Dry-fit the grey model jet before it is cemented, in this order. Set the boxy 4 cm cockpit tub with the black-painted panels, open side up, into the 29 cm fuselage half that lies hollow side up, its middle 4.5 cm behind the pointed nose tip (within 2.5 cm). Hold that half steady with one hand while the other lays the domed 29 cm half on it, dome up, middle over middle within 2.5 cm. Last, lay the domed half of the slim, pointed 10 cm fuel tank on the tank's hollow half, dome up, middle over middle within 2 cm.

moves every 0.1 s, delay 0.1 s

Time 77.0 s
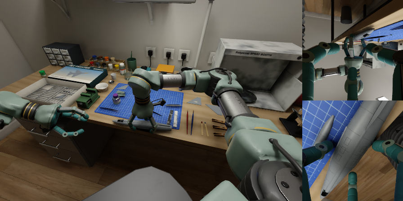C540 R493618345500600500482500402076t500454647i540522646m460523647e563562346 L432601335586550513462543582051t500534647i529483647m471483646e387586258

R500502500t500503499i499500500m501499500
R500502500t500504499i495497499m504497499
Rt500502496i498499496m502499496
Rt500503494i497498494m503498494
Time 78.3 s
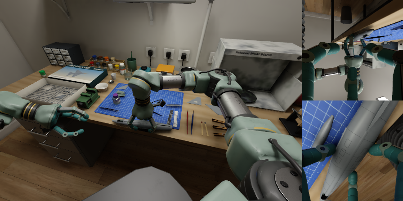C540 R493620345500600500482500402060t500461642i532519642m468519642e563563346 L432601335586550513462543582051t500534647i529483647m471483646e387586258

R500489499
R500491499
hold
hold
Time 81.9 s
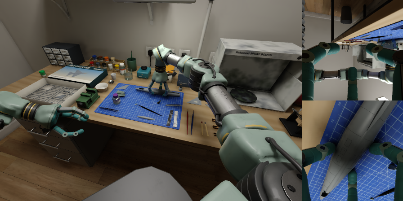C540 R515618411500600500474500404065t500459644i534520644m465520644e548556348 L433601334586550513462543582051t500534647i529483647m471483646e387586258

Rt500496502
Rm498501500
hold
Ri501500500
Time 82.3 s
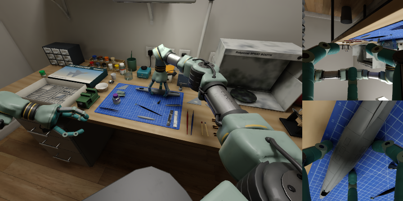C540 R515618411500600500474500404075t500454647i539523647m461523647e548556348 L433601334586550513462543582051t500534647i529483647m471483646e387586258

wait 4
R500498496
hold
hold
hold
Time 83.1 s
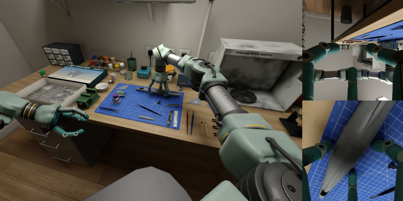C540 R514618410500600500474500404076t500454647i539523647m460523646e549556348 L433601334586550513462543582051t500534647i529483647m471483646e387586258

hold
R501490499
R501482499i499500500
R500473497t500504500i495497500m505497500
R498472492t500502500i499499500m502499500
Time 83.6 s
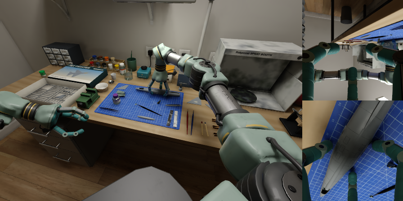C540 R515615411500600501474500404076t500454647i539523647m460523646e549555348 L433601334586550513462543582051t500534647i529483647m471483646e387586258

R494477482500501500500t500504499i496497499m505497499
R491485472500502500500t500504495i498498495m503498495
R488492465500507500500t500508491i491495486m509495486
R487496462499513500500t500510488i492495487m508495487
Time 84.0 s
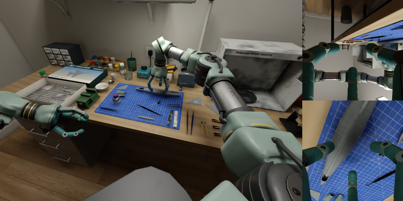C540 R513608406500600501473501404066t500458645i535520645m465520645e553550347 L433601334586550513462543582051t500534647i529483647m471483646e387586258

R488498465499518500500t500511491i491495492m508495492
R489500468499521500500t500508495i497499498m503498498
R490501471500523500500i497499499m503498499e507511500
R490501472500524500500t500498503i496498498m503498498
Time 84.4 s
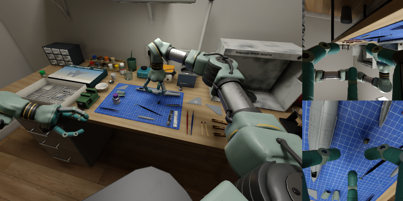C540 R509607395500600500456500410042t500471634i525514633m474514633e561551347 L432601335586550513462543582051t500534647i529483647m471483646e386586258

R490501473500524500500t500493504i499499500m502499500
R490501473500524500500t500500498
R490502473500524500500t500504497
R490501473500524500500
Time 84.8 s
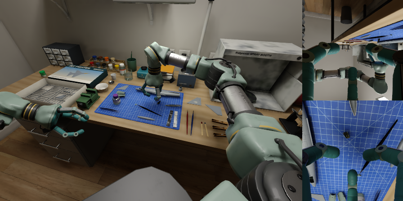C540 R503608388500600501433501425041t500468636i524514633m477513632e562555348 L430601336586550513462543582051t500534647i529483647m471483646e385586259

R491501473499524500500t500502499
R491501473499524500500
R490501472499524500500
R489503471500523500500i499500500
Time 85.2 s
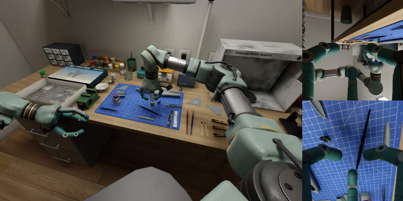C540 R500609379500600500415500447038t500473633i524514633m477513633e563557347 L430601336586550513462543582051t500534647i529483647m471483646e385586259

R488505468500520500500t500502499i496498498m503498498
R488507467500516500500t500502500i498499500m501499500
R489508470500510500500t500502500i497498499m503499499
R491508475t500499501i500500501m500501501
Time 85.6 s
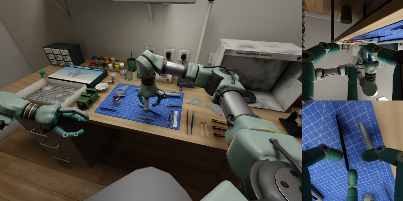C540 R496611369500600500405500469035t500474632i522512632m478512632e563561347 L430601336586550513462543582051t500534647i529483647m471483646e385586259

R494505484500502500500t500500501
hold
R500500497t500501500m499500500
hold
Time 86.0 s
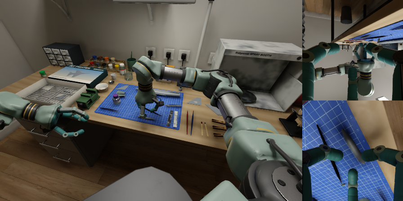C540 R494613363500600500404500474034t500474633i521512633m478513633e562564347 L430601336586550513462543582051t500534647i529483647m471483646e385586259

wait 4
R500499500
hold
hold
hold
R500504499t500504500i497498500m504498500
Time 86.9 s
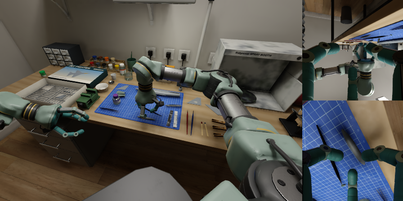C540 R494614363500600500404500474034t500475633i521512633m478513632e562564347 L430601336586550513462543582051t500534647i529483647m471483646e385586259

R500510499t500502499i497498499m503499499
R500515499t500503500i498499500m502499500
R500517499t500501499i498499499m502499499
R500516499t500501499i497499499
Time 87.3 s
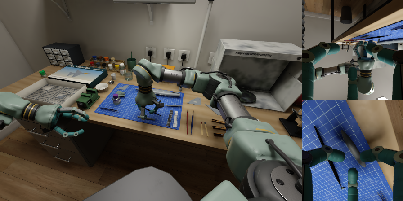C540 R494617363500600500404500474029t500477633i519511633m480512632e562566347 L430601336586550513462543582051t500534647i529483647m471483646e385586259

R500513499i499499500m501499500
R500508499t500501500i498499499m502499500
Rt500500501i501501501m500500501
hold
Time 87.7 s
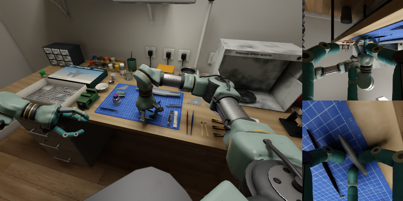C540 R494622363500600500404500474026t500479632i517510632m482511632e562569347 L430601336586550513462543582051t500534647i529483647m471483646e385586259

hold
Rt500504500i497498500m503498500
Rt500505500i496497500m504497500
Rt500505500i496497500
Rt500504500i496497500m504497500
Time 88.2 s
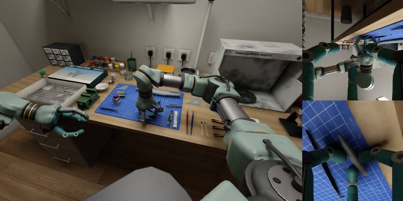C540 R494622363500600500404500474020t500482633i515509633m485509633e562569347 L430601336586550513462543582051t500534647i529483647m471483646e385586259

Rt500499500i500500499m504498500
Ri500500499m505498500
R500500499m505498500
Rt500501500i497499499m502500499
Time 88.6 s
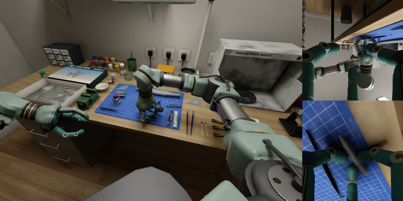C540 R494622363500600500404500474017t500483633i516509633m487506633e562569347 L430601336586550513462543582051t500534647i529483647m471483646e385586259

Rt500503499i495498498m502500498
hold
Ri496497498
hold
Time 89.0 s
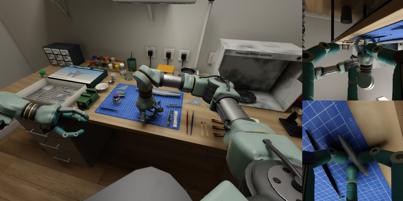C540 R494622363500600500404500474016t500484632i515510633m488505633e562569347 L430601336586550513462543582051t500534647i529483647m471483646e385586259

hold
R500500499
hold
hold
R501494499
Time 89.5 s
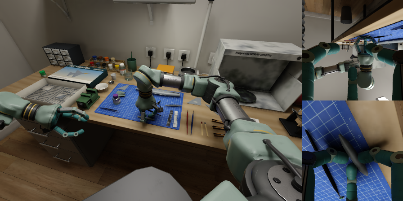C540 R494622363500600500404500474016t500484632i516509633m488505632e562569347 L430601336586550513462543582051t500534647i529483647m471483646e385586259

R502490499
R506488501
R512489504500498500500
R524493508500496500500
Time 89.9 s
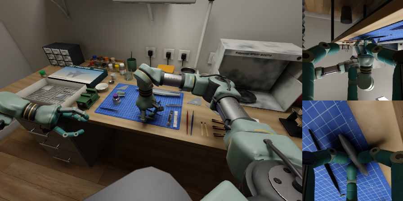C540 R494620363500600500404500474016t500484632i516509633m488505632e562568347 L430601336586550513462543582051t500534647i529483647m471483646e385586259

R536495512500494500500
R544497515500492500500
R549498517500491500500
R550499518500491500500
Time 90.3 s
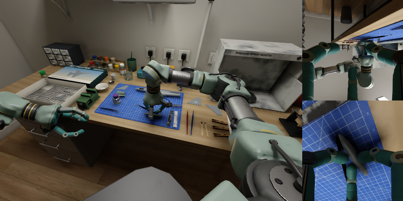C540 R505619367500600500405500468016t500484632i516509633m488505632e571566345 L431601336586550513462543582051t500534647i529483647m471483646e385586259

R550499518500492500500
R549498518500492500500
R546498516500492500500
R537497513501493500500
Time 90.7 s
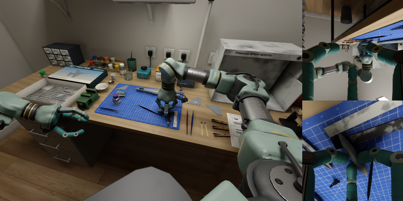C540 R521619373500600500409500459016t500484632i516509633m488505632e583563340 L430601336586550513462543582051t500534647i529483647m471483646e385586259

R526498509
R514498505
R506498502500499499500
hold
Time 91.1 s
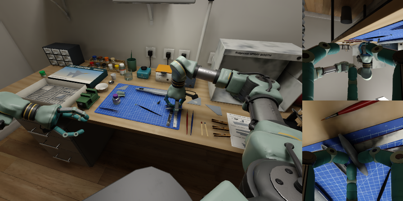C540 R531619377500600500412500453016t500484632i516509633m488505632e589562337 L430601336586550513462543582051t500534647i529483647m471483646e384586259

hold
R500499498
hold
R500499502
R499499508
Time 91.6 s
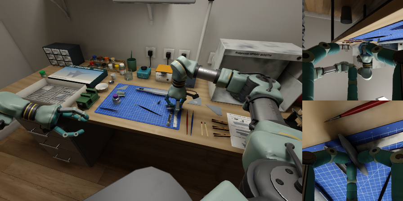C540 R532619378501600500412501452016t500484632i516509633m488505632e590562337 L430601336586550513462543582051t500534647i529483647m471483646e385586259

R497499515500499500500
R497499519
R497500519500498500500
R498501515
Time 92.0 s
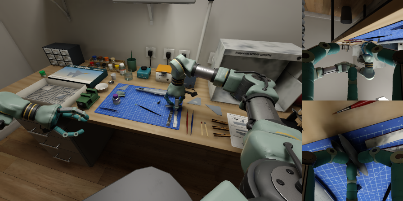C540 R532619383501600500412500452016t500484632i516509633m488505632e587562339 L430601336586550513462543582051t500534647i529483647m471483646e384586259

R499501509
R499500503501500500500
hold
hold
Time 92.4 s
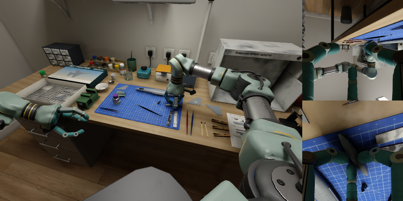C540 R531620386501600500413500451016t500484632i516509633m488505632e584562340 L430601336586550513462543582051t500534647i529483647m471483646e385586259

hold
R500500499
R500501500
Rt500500499i497498498m501502499
Rt500499500i499499499m498503500
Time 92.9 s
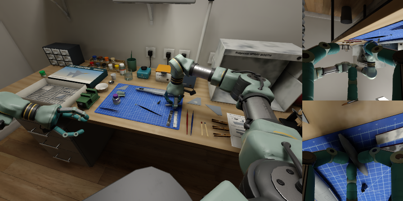C540 R531620386501600500413501451016t500484632i516509633m488505632e584562340 L430601336586550513462543582051t500534647i529483647m471483646e385586259

Rt500498500i500500499m497504500
Rt500496501i502501500m495505501
Rt500496501i503501500m495504501
Ri502501500m497502500
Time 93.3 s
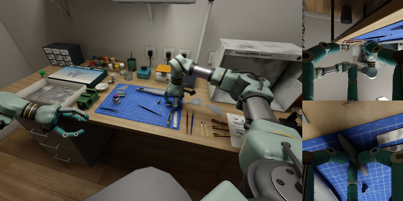C540 R531620387501600500413501451020t500482632i516509633m485508632e584562340 L430601336586550513462543582051t500534647i529483647m471483646e385586259

Rt500499500
Rt500498500i502501500m498501500
hold
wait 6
R500490499
